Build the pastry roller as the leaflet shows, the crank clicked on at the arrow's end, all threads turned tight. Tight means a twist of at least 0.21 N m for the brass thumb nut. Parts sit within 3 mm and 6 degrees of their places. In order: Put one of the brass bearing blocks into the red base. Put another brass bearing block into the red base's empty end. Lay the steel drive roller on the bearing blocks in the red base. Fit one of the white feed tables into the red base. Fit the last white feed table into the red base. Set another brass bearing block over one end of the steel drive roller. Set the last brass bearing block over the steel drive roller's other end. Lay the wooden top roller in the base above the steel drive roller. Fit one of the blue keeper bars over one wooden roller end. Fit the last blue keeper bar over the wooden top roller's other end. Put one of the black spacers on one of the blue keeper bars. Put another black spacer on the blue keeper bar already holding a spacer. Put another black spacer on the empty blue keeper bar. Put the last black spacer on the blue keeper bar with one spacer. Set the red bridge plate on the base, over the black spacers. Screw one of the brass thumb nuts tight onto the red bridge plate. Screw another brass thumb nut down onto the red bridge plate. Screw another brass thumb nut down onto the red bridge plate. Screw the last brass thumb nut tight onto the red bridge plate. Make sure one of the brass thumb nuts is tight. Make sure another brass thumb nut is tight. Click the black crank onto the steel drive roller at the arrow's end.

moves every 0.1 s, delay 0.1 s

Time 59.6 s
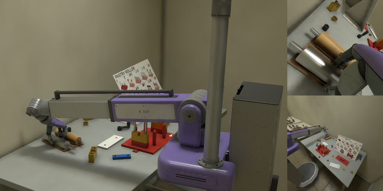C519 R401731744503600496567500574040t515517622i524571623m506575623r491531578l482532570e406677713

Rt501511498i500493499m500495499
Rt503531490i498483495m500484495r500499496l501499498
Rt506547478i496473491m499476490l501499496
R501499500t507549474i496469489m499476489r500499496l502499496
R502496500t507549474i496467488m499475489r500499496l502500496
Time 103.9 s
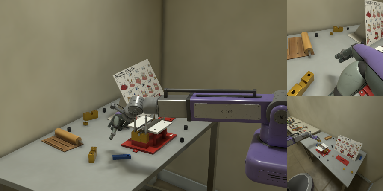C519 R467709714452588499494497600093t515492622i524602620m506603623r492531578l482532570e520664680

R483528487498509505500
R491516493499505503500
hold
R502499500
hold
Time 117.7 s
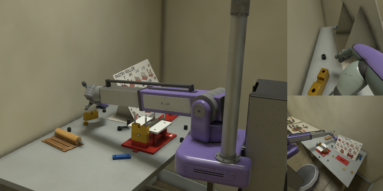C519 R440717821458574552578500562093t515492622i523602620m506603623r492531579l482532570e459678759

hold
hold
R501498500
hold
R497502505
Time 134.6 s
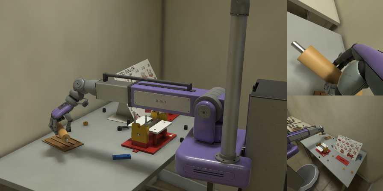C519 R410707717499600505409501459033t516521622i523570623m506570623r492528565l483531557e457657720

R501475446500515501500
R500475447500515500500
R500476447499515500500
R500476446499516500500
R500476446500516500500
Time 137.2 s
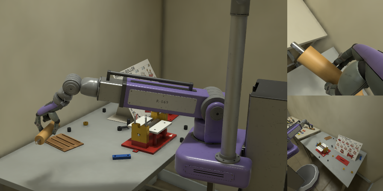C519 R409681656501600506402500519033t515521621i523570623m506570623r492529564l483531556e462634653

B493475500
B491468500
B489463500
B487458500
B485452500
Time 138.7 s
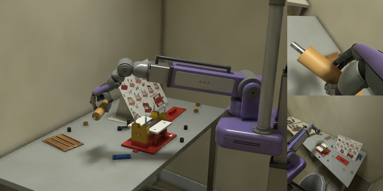C519 R459681722501600505402500519033t515521621i523570623m506570623r492529564l483531556e512634718

B479429500
B479430500
B479431501
B480434500
B481437500
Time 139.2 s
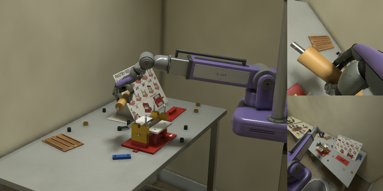C519 R483681753501600505402500519033t515521621i523570623m506570623r492529564l483531556e535634749

B482441500
B483444501
B485449500
B487455500
B488460500
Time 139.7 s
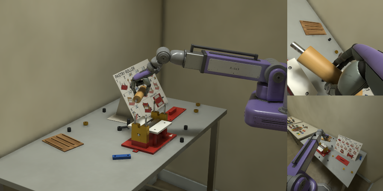C519 R502681779501600505402500519033t515521621i523570623m506570623r492529564l483531556e554634775

B489466500
B491472500
B494478500
B496484500
R500499500 B497491500
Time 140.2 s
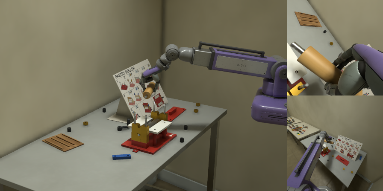C519 R513681793501600505402500519033t515521621i523570623m506570623r492529564l483531556e565634789

hold
hold
hold
hold
hold
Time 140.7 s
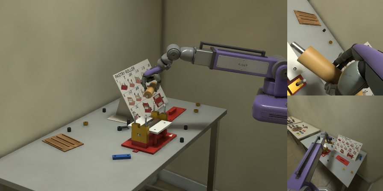C519 R514681794501600505402500519033t515521621i523570623m506570623r492529564l483531556e566634791

R501494481500506500500
R501490460500511500500
R501491449500514500500
R501497449500514500500
R500507452500514501500
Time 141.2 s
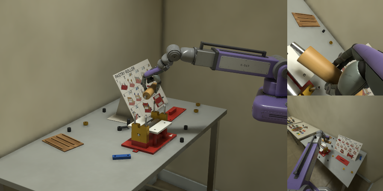C519 R514679781502600505405500531033t515521621i523570623m506570623r492529564l483531556e565632777

R501518456500513501500
R501531465499510500500
R501538476499506500500
R500538487499503500500
R501531495
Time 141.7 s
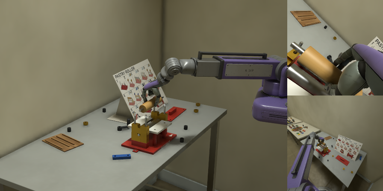C519 R513691761502600505413500549033t515521621i523570623m506570623r492529564l483531556e562642756

R501518499
hold
R501498501500501500500
hold
R501498501500500500500
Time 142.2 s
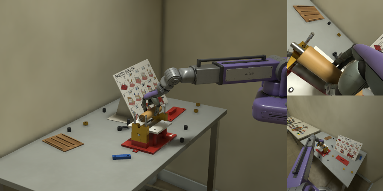C519 R513700759503600504414500550033t515521621i523570623m506570623r492529564l483531556e562649754

hold
hold
R500500501
R499501501
R500505501
R501508500
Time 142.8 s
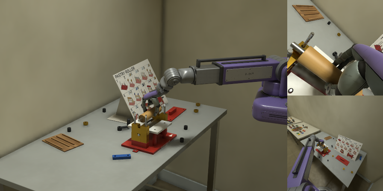C519 R513700759503600505414500550033t515521621i523570623m506570623r492529564l483531556e562650754

R501510500
R501511501
R501511501
R501511501
R501507501
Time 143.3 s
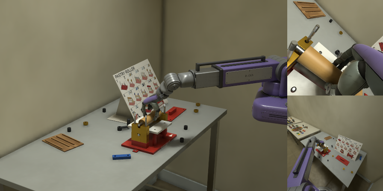C519 R513707759503600505414500550033t515521621i523570623m506570623r492529564l483531556e562655754

hold
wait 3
Rt502521494i500489498m499488496r500500499
Rt500507499i500496500m500496499
Rt500499500i500501500m500501500r499500500l499500500
Rr499500500l499500500
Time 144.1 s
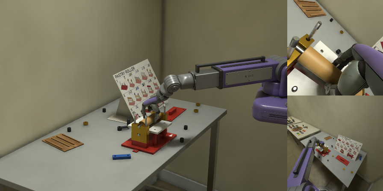C519 R513708759503600505414500550035t515520622i524570623m506570623r493529564l483531556e562656754

Ri499501500m500501500r500500499l501500500
Rt500500499i500501500m500501500r501500500l501500500
Rt500498500i500503500m500503500
Rt500494500i500507500m500508500r500500503l500500502
Ri500508500m500508500r499500503l500500508
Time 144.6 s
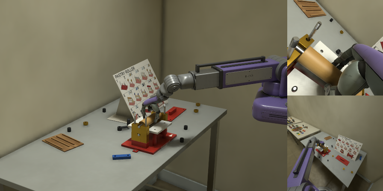C519 R513708759503600505414500550040t514518621i523574623m506574623r493529564l483531556e562656754

Rt500497501r499501509l500500507
Rl500501510
Rt501501500r499501504
R500497500r499501503
R498483497500499500500r499501503l500501504
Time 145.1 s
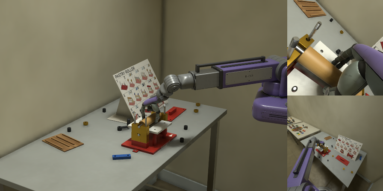C519 R513708759503600505414500550051t515514622i523581623m506581623r492530574l482531567e562656754

R495467492500497500500t500497500i500503500m500502500r500501503l500501502
R490458485500493500500t500494500i500506500m500506500l500501502
R486456479501490500500t500491500i500509499m500509499r500500501l500501502
R481457472501488500500t500489500i500510499m500511500
R478461468501486500500t500488500i500510498m500511500
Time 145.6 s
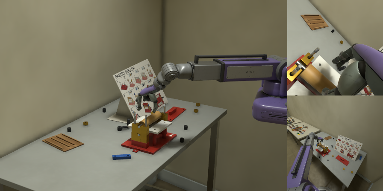C519 R508691752502600506409500541065t515508622i523588623m506588623r491531578l482532570e558644751

R475470464501484500500t500488500i500510498m500511500
R473481461501483500500t500490500i500509498m500510500
R472499459501482500500i500506498
R473517462500483500500
R476532466500485500500
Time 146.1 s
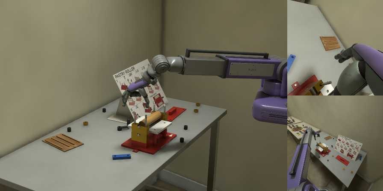C519 R494682732501600509401500513093t515493622i523601620m506602623r491531578l482532570e546633739

R480540472500487500500
R484547476500489501500
R486549480500490501500
R488550482500492501500
R490548485500493500500
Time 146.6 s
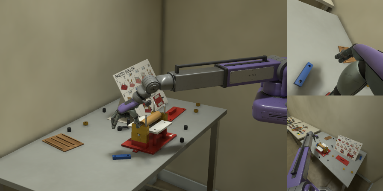C519 R484704719499599510400500491093t515492622i523601620m506603623r491531578l482532570e535651730

R492543488500494500500
R494533492500496501500
R498518496499498501500
hold
hold
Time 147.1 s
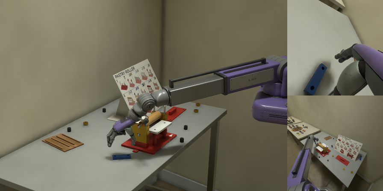C519 R480721714498599510401500484093t515492622i523601620m506603623r491531578l482532570e531667727

hold
hold
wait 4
R501511497
R501523494
R501527494
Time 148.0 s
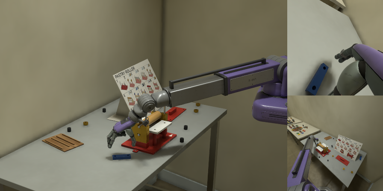C519 R480724713498599510401500484093t515492622i523601620m506603623r491531578l482532570e531669727

R502523496
R502519499
R501515500
R500508501500500500500
hold
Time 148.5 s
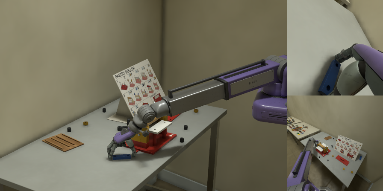C519 R480735711498599510401500484093t515492622i523601620m506603623r491531578l482532570e531679725

hold
Rt500503500i500497501m500497500
Rt500505500i500496501m500496500
Ri500496501m500496500
Rt500505500i500496501m500496500
Rt500505500i500499500m500496500
Rt500505500m500496500
Rt499500500i500498501m500496500
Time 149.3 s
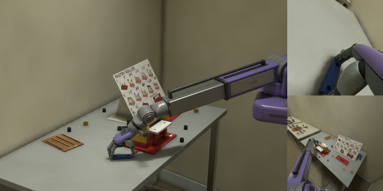C519 R480735711498599510401500484083t515498622i523597621m506596623r491531578l482532570e530680725

Rt500499500m500501500
Rt500507500i500486502m500497500r500500499l501500500
Rt501516500i500483502m500494500r500499496l501499496
Rt501523500i500482502m500490500l502499496
Ri499485501m500493500r500499496
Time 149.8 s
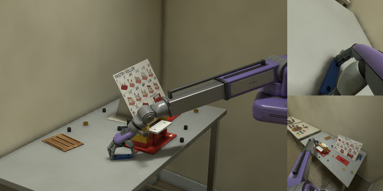C519 R480735711498599510401500484080t515498622i524593622m506594623r491531577l482532568e530680725

R502491502500501500500r500499496l502500496
R503476504500502500500t502521500r500499496l501499496
R506462507500505500500r500499496
R510455512500508500500r500499496l501499496
R513453516500511500500
